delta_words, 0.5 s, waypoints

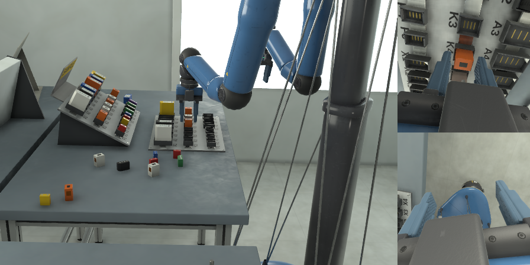R 252 445 1906, -9 98 18, 92 2 39, 94. L -18 536 1633, 0 100 0, -100 0 -2, 39. Base. Camera 588, 1 34 94, 100 -4 0

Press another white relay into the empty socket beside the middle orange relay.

R right 0 L left 60 up 43 near 72 tipaway 1 ccw 9 open 4 B500500500
